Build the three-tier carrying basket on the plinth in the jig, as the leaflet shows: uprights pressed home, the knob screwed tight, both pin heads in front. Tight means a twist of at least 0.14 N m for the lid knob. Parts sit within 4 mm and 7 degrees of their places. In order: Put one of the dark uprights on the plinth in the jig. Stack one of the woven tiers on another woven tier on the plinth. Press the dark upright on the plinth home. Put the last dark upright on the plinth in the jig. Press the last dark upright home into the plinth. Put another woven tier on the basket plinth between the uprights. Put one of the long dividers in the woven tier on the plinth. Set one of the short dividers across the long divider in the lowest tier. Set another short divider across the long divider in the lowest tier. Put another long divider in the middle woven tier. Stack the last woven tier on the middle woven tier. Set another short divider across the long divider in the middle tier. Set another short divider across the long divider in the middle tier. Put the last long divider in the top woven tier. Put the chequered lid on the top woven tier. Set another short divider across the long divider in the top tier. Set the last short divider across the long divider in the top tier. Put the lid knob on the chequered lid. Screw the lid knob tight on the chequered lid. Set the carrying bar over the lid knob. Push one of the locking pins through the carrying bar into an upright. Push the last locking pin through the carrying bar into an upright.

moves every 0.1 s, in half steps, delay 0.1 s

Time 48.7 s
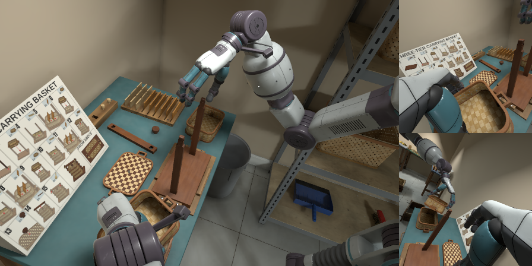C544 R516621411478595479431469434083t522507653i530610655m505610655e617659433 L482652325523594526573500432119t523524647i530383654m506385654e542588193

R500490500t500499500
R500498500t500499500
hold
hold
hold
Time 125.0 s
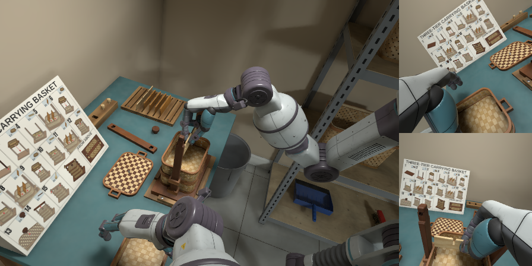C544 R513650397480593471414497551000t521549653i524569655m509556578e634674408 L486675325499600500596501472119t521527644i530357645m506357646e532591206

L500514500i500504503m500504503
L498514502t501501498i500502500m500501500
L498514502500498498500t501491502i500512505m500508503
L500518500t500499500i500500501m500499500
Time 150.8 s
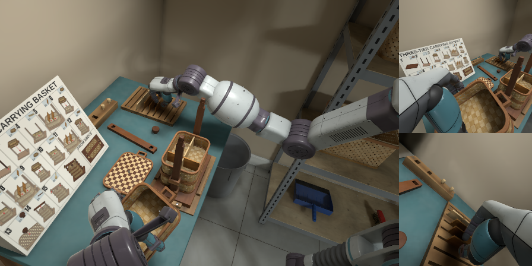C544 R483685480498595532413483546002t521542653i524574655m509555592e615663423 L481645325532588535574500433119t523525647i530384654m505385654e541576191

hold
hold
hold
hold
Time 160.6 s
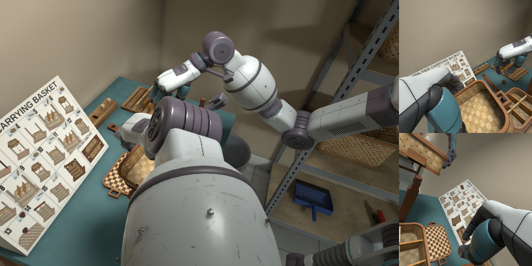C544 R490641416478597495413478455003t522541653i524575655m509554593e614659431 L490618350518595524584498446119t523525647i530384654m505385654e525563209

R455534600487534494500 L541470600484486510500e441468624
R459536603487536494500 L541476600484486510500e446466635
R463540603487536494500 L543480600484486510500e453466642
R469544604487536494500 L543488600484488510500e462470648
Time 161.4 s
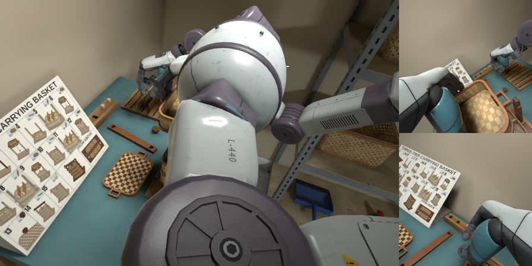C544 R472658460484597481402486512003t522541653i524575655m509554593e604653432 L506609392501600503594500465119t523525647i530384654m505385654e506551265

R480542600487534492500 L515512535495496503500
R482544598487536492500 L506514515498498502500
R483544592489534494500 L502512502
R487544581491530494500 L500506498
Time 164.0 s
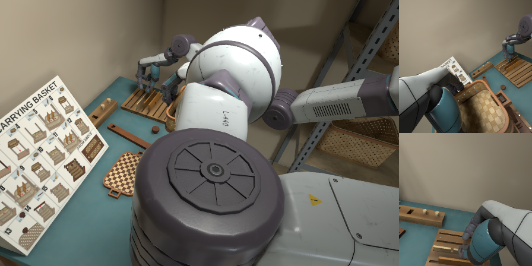C544 R465678493484594470414501551003t522541653i524575655m509554593e592642437 L509618399499600498595501467119t523525647i530384654m505385654e505553280

L500514500
L500522500
L500522500e500506502
L500522500
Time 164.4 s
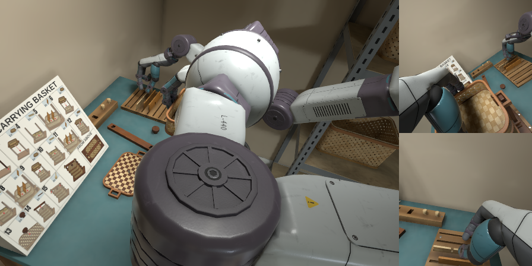C544 R465678493484594470414501551003t522541653i524575655m509554593e592642437 L509621399499600498595500467119t523525647i530384654m505385654e505555280

L500518500
L500516500
L500512500
hold
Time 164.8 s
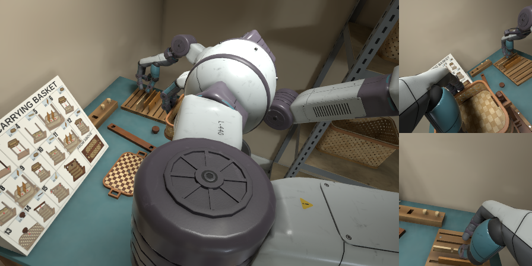C544 R465678493484594470414501551003t522541653i524575655m509554593e592642437 L509625399499600498595501467119t523525647i530384654m505385654e505557280

hold
L502500500
hold
hold
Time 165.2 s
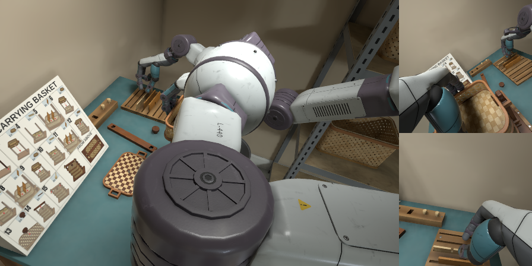C544 R465678493484594470414501551003t522541653i524575655m509554593e592642437 L509626399499600498595501467119t523525647i530384654m505385654e505558280

hold
L500510498
L500524498
L500548500e500524502
L500564500e500534502
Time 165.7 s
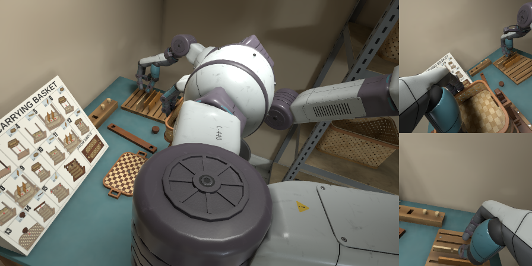C544 R465678493484594470414501551003t522541653i524575655m509554593e592642437 L509629399499600498594501467119t523524647i530384654m506385654e505559280

L500574500e502542502
L502574500502500498500e502544502
L500560500e502536500
L500548498e502530500
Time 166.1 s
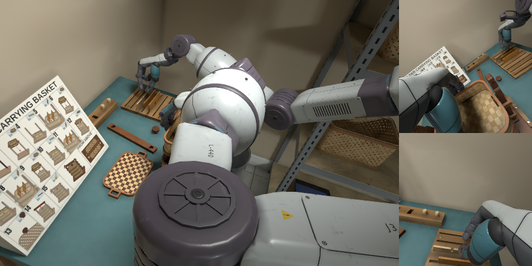C544 R465678493484594470414501551003t522541653i524575655m509554593e592642437 L509642399499600498594500467119t523525647i530384654m506385655e506567281

L500532500e502518502
L502522500
hold
hold
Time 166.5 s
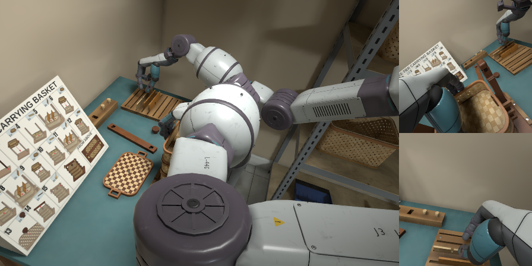C544 R465678493484594471414501551003t522541653i524575655m509554593e592642437 L509652399499600499594500467119t523524647i530384654m506385654e506572281

hold
hold
R500508500
R500520500500500502500
R500532498
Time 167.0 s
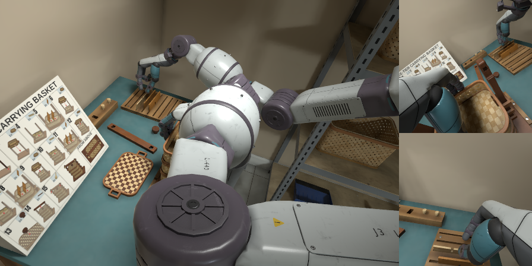C544 R465678493484594471414501551003t522541653i524575655m509554593e592642437 L509652399499600499594500467119t523524647i530384654m506385655e506572281

R500536498
R500528500 L500500500
R500518500
R500510500
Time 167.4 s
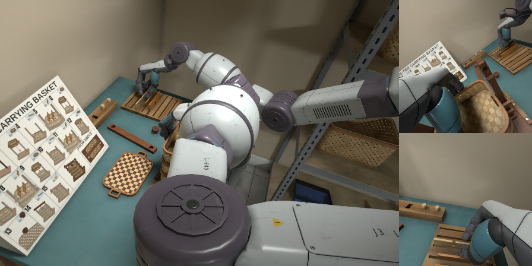C544 R465686493483594470414501551002t522542653i524575655m509554593e593644436 L509652399499600499594500467119t523524647i530384654m506385655e506572281

Rt499499500
hold
Rt499498501
hold
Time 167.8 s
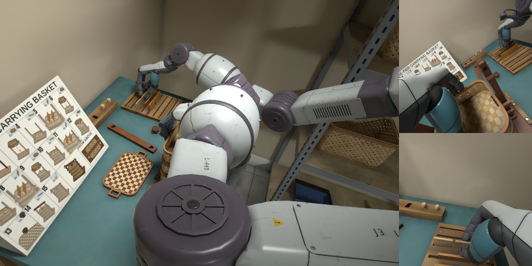C544 R465686493483594470414501551001t522543653i524575655m509554593e593644436 L509652399499600499594500467119t523524647i530384654m506385655e506572281

Rt499498501 Lt499496501i500500501m500499500
Rt499502500i500496500 Lt500499500
Rt499504500 Lt500501500i500501500m500501500
Rt499504500i500496500 L500502500t500501499i500501499m500501500
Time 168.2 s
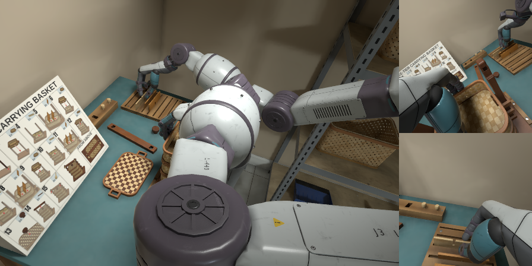C544 R465687493483594470414501551000t522545653i524573655m509554593e593644436 L509652399499600499594500467119t523525647i530383654m505383654e506572281

Rt500504500i501496500 Lt500501499i500500499
R500498500t500504500i501496500 Li500499500m500499500
Rt500499500i501495500 Lt502502498i500497500m500498500
Rt500502499i500497499 Lt500505496i500493500m500492500
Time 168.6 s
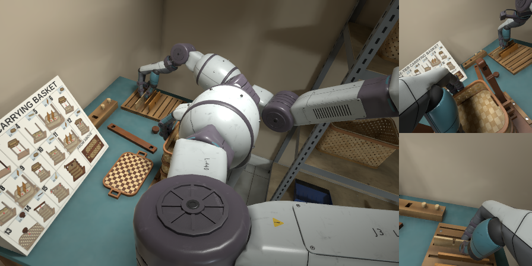C544 R465686493483594470414501551000t521548654i525570655m509554593e593644436 L509652399499600499594500467119t523527645i530382653m505383654e506572281

Rt501507498i501495498m500500497 Lt498507494i500489500m500486499
Rt501511497i501493497m500499496 Lt497507495i500485497m500481495
Rm500499496 Lt498506494i500484493m500483493
Rt501509497i501491497m500500496 Lt500506493i500484490m500486491
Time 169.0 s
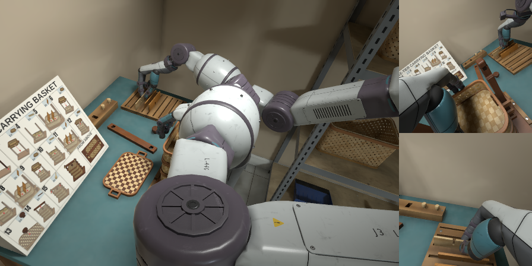C544 R465686493483594470414501551000t521549653i525568655m509553590e593644436 L509652399499600499594500467119t521535639i530367652m505365652e506572281

R500498500m500500496 L500498500m500491494
R500490500m500500496 L500490500t500501498
R500478500m500500496 L500478498t500499501i500499499
R500462498 L499462496t500498502
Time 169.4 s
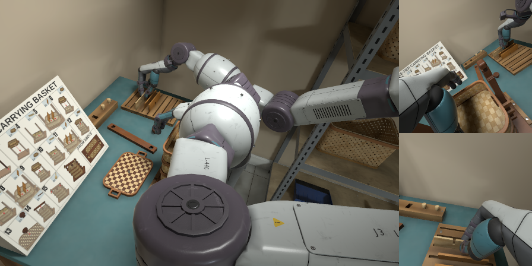C544 R465685493483594470414501551000t521549653i525568655m509553585e593644436 L509651399499600499594500467119t522540633i530354643m505354644e506572281

R501450494m500500496 L500452490t500498503e498468489
R504440476 L497456471t500498503e497468469
R507438455 L493470444500502502500t500498504e499476443
R511438431500500500500m500502498 L485484417498504502500t499497503e501482417
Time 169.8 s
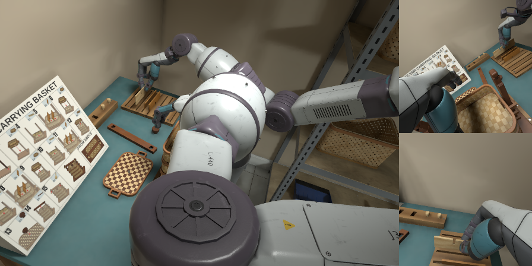C544 R466674490482594471414500552000t521549653i525568655m509554580e594644436 L509642395499600499594501467119t522537637i530354643m505354644e505566278

R509432416500500502500 L477492401496506501500t499498502e506484400
R511434409 L469506402493508503500t500498501e508488398
R511440407500500500500 L462520411493512505500t500497501e513492409
R513448407 L450540431489518506500t500497502e512500427
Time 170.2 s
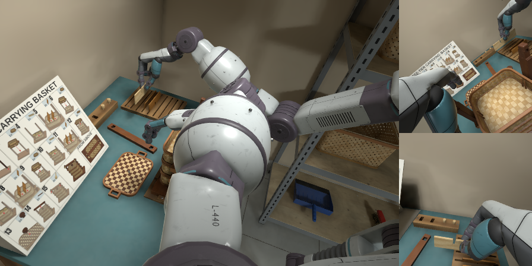C544 R468661474481594471414499552000t521549653i525568655m509555579e597650430 L504641377497600496593502463119t521534640i530354643m505354644e507563258

R513450405 L437556449487524508500t500497501e510506449
R514454403 L429570464487526508500t501498501e507514471
R514458401498500500500e512516486 L426576472484528510500e505518485
R516458399e515512492 L426578480484528512500e503518496
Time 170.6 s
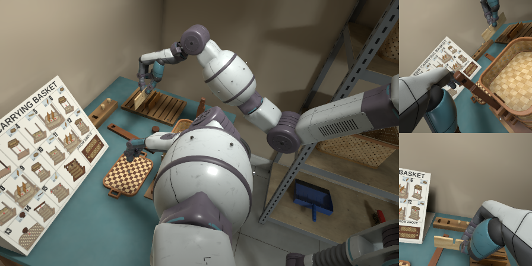C544 R472650452481594472415498552000t521549653i525568655m509556579e598655422 L490654363489599487584502446119t521530642i530355643m505354644e509564246

R522462400e513512484 L428578484486528512500e501518504
R526468399498498500500e518510499 L434576485488526510500e499520508
R531468398e520510503 L441572486488524510500e498522510
R540470403 L457564491492518509500e498524512
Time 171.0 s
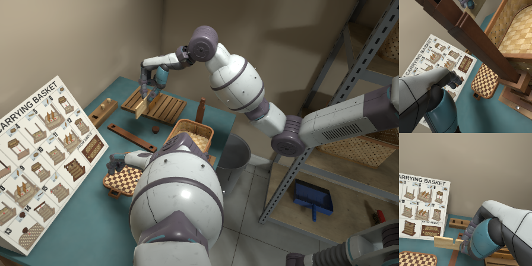C544 R476642433480594472415498553000t521549653i525568655m509556579e602658421 L476668359480596480573501432119t522530642i530355643m505354644e509568247

R549472407 L472554496495512505500e500526510
R562472415e526516490 L486538498e501522506
R572474420500498500500e538510516 L496524499
R582478432e542514513 L502514502
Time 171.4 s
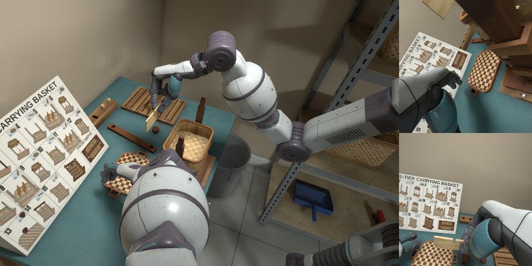C544 R489635411480594472415497552000t521549653i525568655m509556579e607662418 L469680358474594478566500425119t522530642i530355643m505354644e509572249

R586482441e541518496
R581486452
R571494463
R553508474
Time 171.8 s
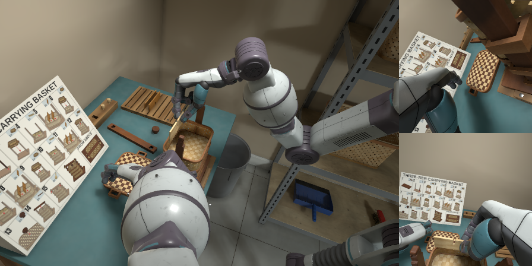C544 R506632400479594472415497552000t521549653i525568655m509556579e616665418 L469681358474594478566501425119t522530642i530355643m505354644e509574249

R537518484498500500500 L500500500
R519522493
R509520497
R500512500500498498500
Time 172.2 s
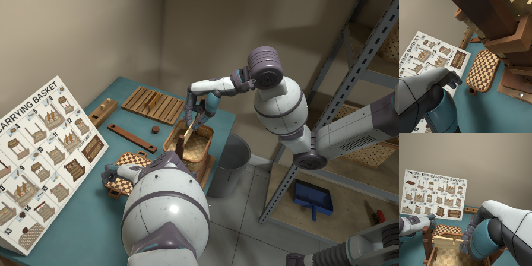C544 R513635397479593471415497552000t521549653i525568655m509556579e624669416 L469681358474594478566501425119t522530642i530355643m505354644e509574249

hold
hold
hold
Lt500499500m500502501
Lt500495503i500504503m500505504
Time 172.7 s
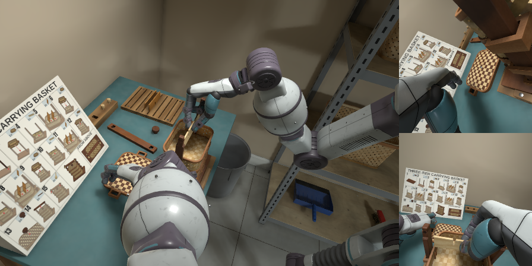C544 R513636397480594471414497552000t521549653i525568655m509556579e625669416 L469681358474594478566501425119t522530642i530355643m505354644e509574249

Lt500492506i500507506m500508506
Lt500490507i500510507m500510507
Lt500492505i500505504m500506504
Li500506503m500505502
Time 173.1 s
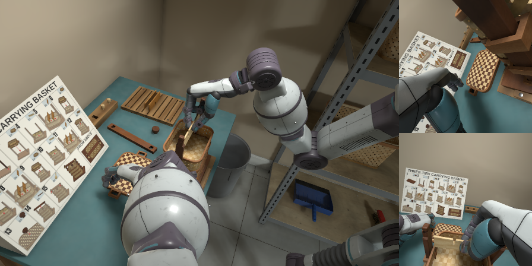C544 R513636397480594471414498552000t521549653i525568655m509556579e625669416 L469681358474594478566501425119t521521648i530363649m505363651e509574249

Lt500499499i500506502m500503501
Lt500500499i500503502m500501501
Lt500498501i500501501
Lt500493503i500504501m500502500
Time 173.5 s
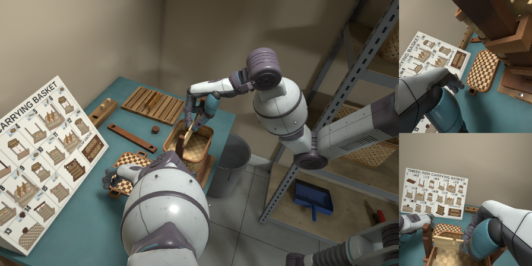C544 R513636397480594471414497552000t521549653i525568655m509556579e624669416 L469681358474594478566501425119t521518649i530367652m505366653e509574249

Lt500499501i500500499m500501500
Li500498499
L500508500m500499500
L502518500
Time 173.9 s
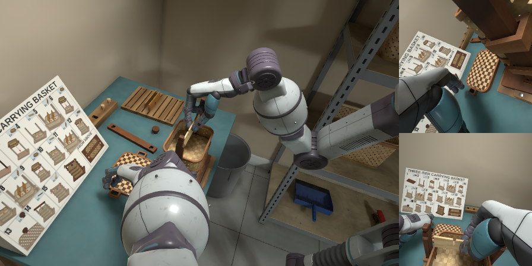C544 R513636397480594471414497552000t521549653i525568655m509556579e625669416 L469681358474594478566501425119t521516650i530367652m505367653e509574249

L502530502
L500536502
L500534502
L500528500
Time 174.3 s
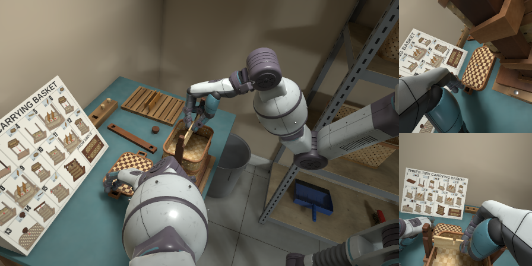C544 R513636397480594471414497552000t521549653i525568655m509556579e625669416 L469687358474594478566500425119t521517650i530367652m505366653e509578251

L500518500e499506506
L500514498
L500510500
L500512498
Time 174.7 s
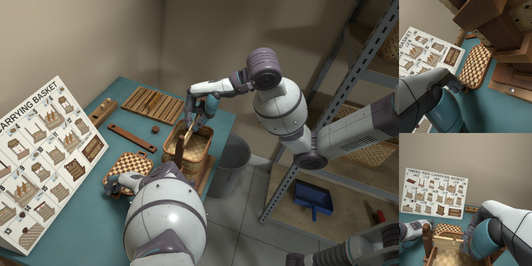C544 R513636397480594471414497552000t521549653i525568655m509556579e624669416 L469691358474594478566501425119t521517650i529366651m505366653e509580252

L498512498498500500500i502501500
L498510498
Li503501501
hold
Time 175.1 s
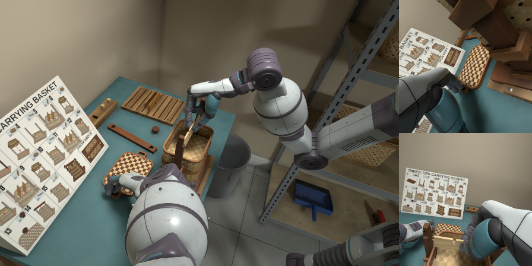C544 R513636397480594471414497552000t521549653i525568655m509556579e625669416 L469692358472594479566503425119t521517650i528366651m505366653e510581251

hold
L497506493i503502501
L494506485i504502501
L489506468
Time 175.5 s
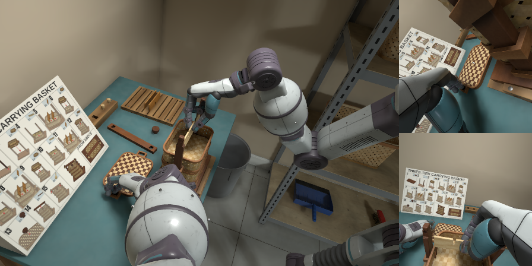C544 R513636397480594471414497552000t521549653i525568655m509556579e624669416 L469692358472594479566503425119t521517650i530365651m505366653e510582250

Rt502509497 L484506449i501504501
L482504434i500505501e507482459
L481502428i499505501e510480453
L480502426e515484448
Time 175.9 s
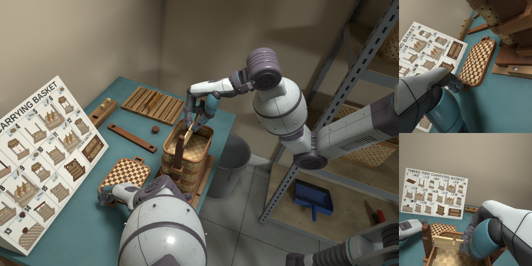C544 R513636397480594471414498552000t521549653i525568655m509556579e624669416 L466692347473594479566502425119t521517650i532366651m505366653e511580243

L480504426i498504502e516486448
L480504426e516484448
L480504426e516486450
L478502424i499504501
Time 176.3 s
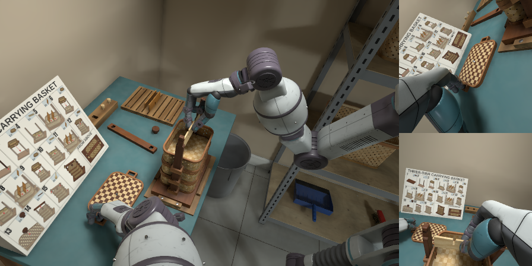C544 R513636397480594471414498552000t521549653i525568655m509556579e625669416 L462692332473594479566502425119t521517650i530366652m505366653e515577232

L480502424
L483504432
L485504441e515486468
L487504455
